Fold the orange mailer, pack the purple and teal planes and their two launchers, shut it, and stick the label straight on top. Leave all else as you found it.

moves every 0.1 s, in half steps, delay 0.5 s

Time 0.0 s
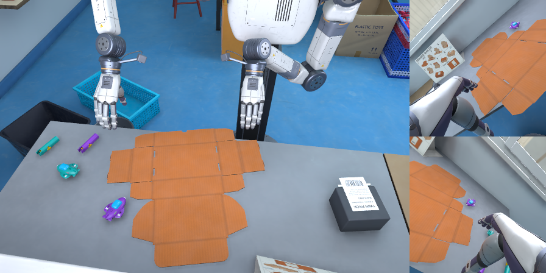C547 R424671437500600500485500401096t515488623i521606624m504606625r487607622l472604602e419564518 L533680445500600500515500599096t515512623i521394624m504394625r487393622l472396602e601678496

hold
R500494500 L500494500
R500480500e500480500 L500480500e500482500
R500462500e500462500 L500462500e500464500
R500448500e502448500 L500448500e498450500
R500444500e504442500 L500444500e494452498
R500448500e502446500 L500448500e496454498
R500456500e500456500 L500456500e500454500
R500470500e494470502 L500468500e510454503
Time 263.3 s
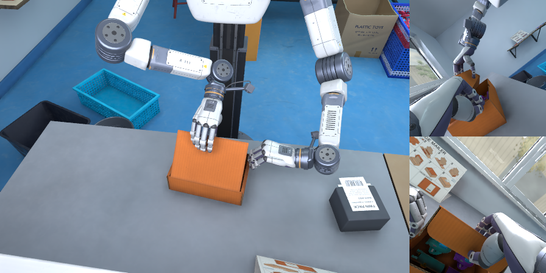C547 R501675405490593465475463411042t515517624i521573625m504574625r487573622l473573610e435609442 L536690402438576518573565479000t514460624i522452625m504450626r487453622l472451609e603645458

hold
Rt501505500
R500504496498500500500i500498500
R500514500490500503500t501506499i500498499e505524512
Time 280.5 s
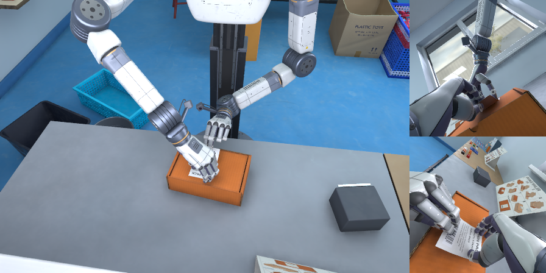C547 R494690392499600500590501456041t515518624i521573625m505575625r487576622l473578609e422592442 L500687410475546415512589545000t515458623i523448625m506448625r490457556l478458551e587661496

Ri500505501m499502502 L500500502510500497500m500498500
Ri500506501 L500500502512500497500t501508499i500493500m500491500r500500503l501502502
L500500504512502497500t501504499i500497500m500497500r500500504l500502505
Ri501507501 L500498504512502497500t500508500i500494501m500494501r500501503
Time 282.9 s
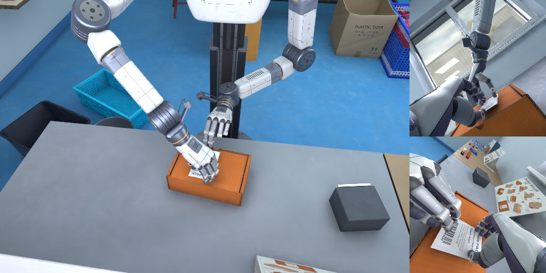C547 R494690392500600499590499456043t515518624i521578625m503574625r487576622l473578609e422593443 L501685415478561424517579559020t515471624i523436625m507436625r490460566l479461560e588661504

Rt500507499 L502502496t500501500i500498500m500499500
Rt500509499i500495500m500498500 L515500517502506500500
Rt500510499 L535496543502512500500m500498500
R492510505 L562494547500520500500
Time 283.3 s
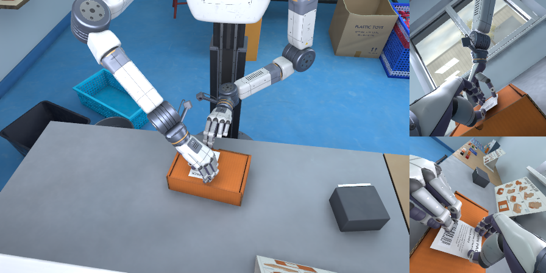C547 R494690392500600499589499455043t515518624i521578626m504574625r487576622l473578609e422593443 L500685414478561424517579559020t515471624i523436625m507436625r490460566l479461560e588661503

R494492506t500508499 L578492528500528500500t500501500i500499500
R504484528t500495501i500498500m500502501 L593490505500532500500e636444466
R518486551e505448488 L592486493502530500500t500501500m500499500e629434454
R520504557e506476494 L593484483502526500500
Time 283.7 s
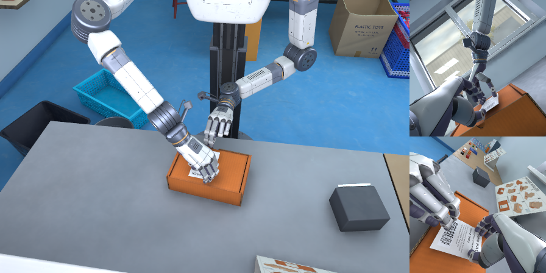C547 R494690392500600500590500456042t515519624i521577625m504574624r487576622l473578609e422593443 L502685416476562425518579559022t515472624i523434625m507435625r490460566l479461560e589660504

R511512533t500497500 L565488485500516500500
L531496490
hold
hold
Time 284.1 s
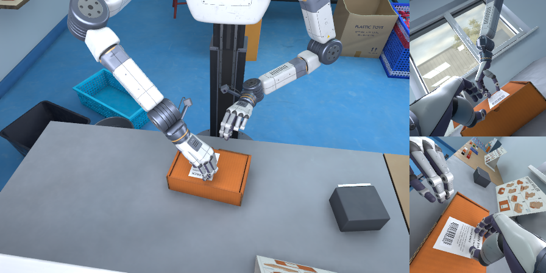C547 R494688395499600501590501456036t515523624i521574625m504574625r487576622l473578609e422590443 L517683422463562430528579555024t515473624i523433625m507433625r490460566l479461560e611653504

hold
hold
R500508502 L516496497500504500500
R498514502e494520506 L531492492502508498500t500501500i500499500
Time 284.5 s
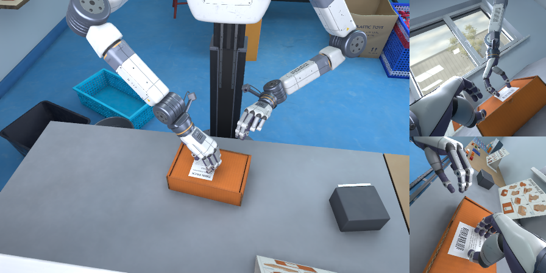C547 R496689401498600501590502456042t515519624i521575625m504575625r487576622l473578609e422587442 L527681420457562435534578552025t515473624i523433625m507433625r490460566l479461560e627643497

R498514502e491522509 L557488482502512498500
R496510504e491524509 L574486474502514498500
R499496508e487512509 L588486467502516498500
R503482516m500501501e479504514 L584484468504516498500
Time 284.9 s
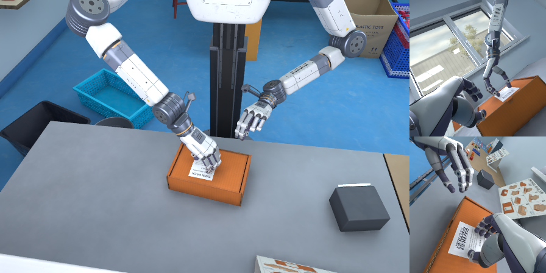C547 R496689401498600501590502456042t515518624i521575625m504575625r487576622l473578609e422587442 L527681420457562434534579552025t515473624i523433625m507433625r490460566l479461560e627643497

R511480535 L555492480
R516490551 L523496492
R511514545 L502500502
R504526524
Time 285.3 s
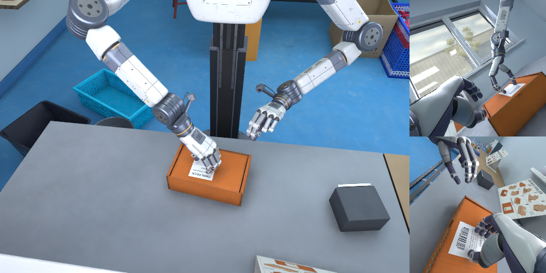C547 R496690401499600500590501456042t515519624i521575625m504575625r487576622l473578609e421590443 L538679416453563439539578550026t515474624i523432625m507433625r490460566l479461560e635634493

R500526506
R502512500
R500494502
R496474502i500501501
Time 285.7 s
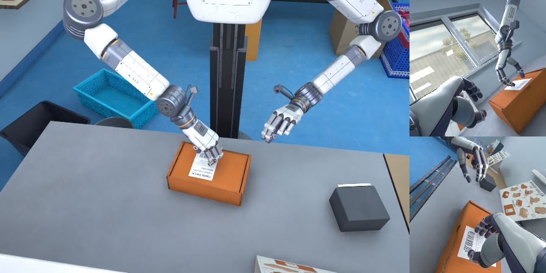C547 R498688408498600501590502456042t515519624i521575625m504576626r487576622l473578609e417591445 L548677413450564442542576549026t515474624i523432625m507433625r490460566l479461560e644623487

R482446505
R463426511
R435434519e444432532
R416452524e432450551
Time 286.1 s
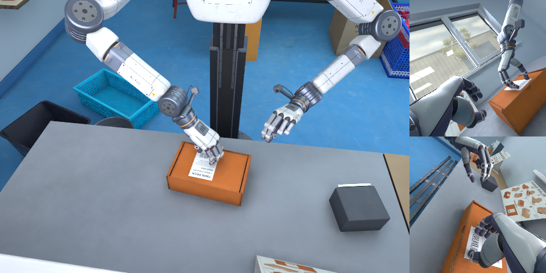C547 R499690409499600500590501456041t515519624i521574625m504574625r487576622l473578609e416594447 L548677413450564442542576549026t515474624i523432625m507433625r490460566l479461560e643623487

R402468528e427470566
R404472529e426480576
R420478524e445482562
R441484519
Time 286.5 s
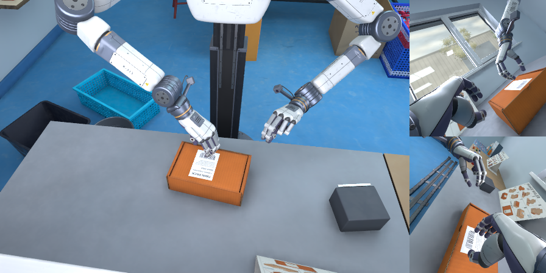C547 R494680411499600500590501456042t515519624i521575626m504576626r487576622l473578609e412588449 L548677413450564442542576549026t515474624i523432625m507433625r490460566l479461560e643623487

R471492508
hold
R500500500
R500500500
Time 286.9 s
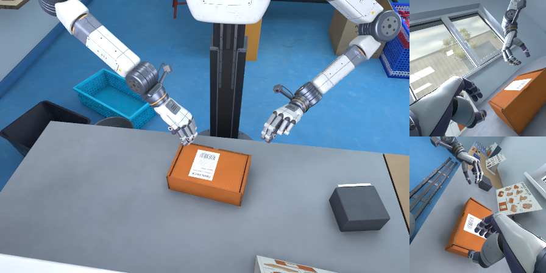C547 R476673416499600500590501456042t515519624i521575626m504576626r487576622l473578609e398580460 L547677413450564442542576549026t515474624i523432625m507433625r490460566l479461560e644623487

hold
L500500500
L500500500
L500498502
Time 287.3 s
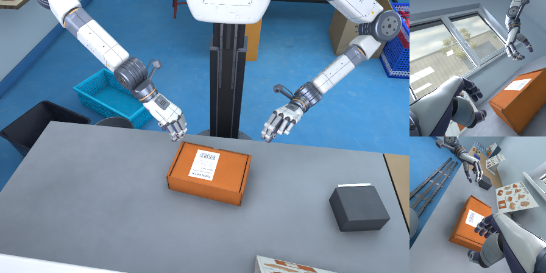C547 R470671418499600501590502456042t515519624i521575626m504576626r487576622l473578609e393579467 L548677413450564442542576549026t515474624i523432625m507433625r490460566l479461560e644623487

L500498504
hold
hold
hold
hold
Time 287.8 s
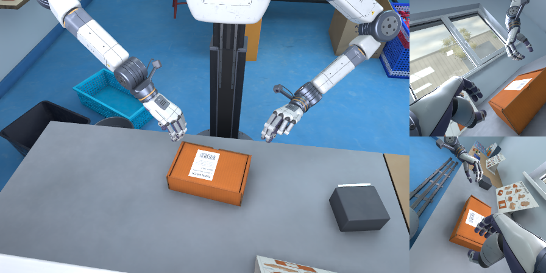C547 R470671418498600501590502456042t515519624i521575626m504576626r487576622l473578609e393579467 L548677413450564442542576549026t515474624i523432625m507433625r490460566l479461560e644623487

hold
hold
hold
hold
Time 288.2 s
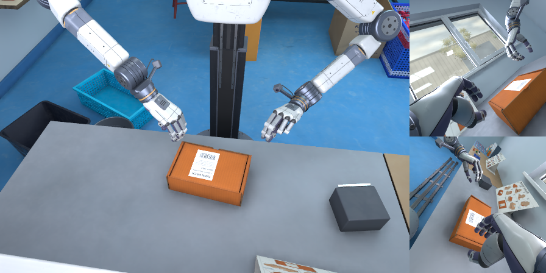C547 R470671418498600501590502456042t515519624i521575626m504576626r487576622l473578609e393579467 L548677414450564442542576549026t515474624i523432625m507433625r490460566l479461560e644623488

hold
hold
hold
hold
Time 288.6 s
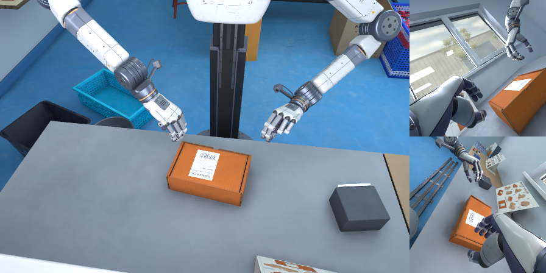C547 R470671418498600501590502456042t515519624i521575626m504576626r487576622l473578609e393579467 L548677414450564442542576549026t515474624i523432625m507433625r490460566l479461560e644623488

hold
hold
hold
hold
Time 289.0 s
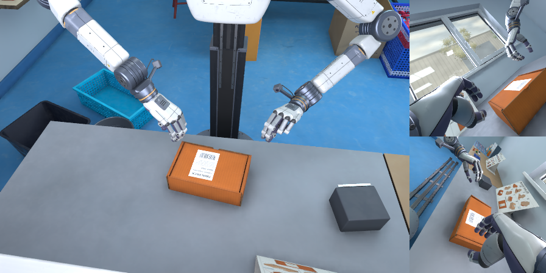C547 R470671418498600501590502456042t515519624i521575626m504576626r487576622l473578609e393579467 L548677414450564442542576549026t515474624i523432625m507433625r490460566l479461560e644623488

done
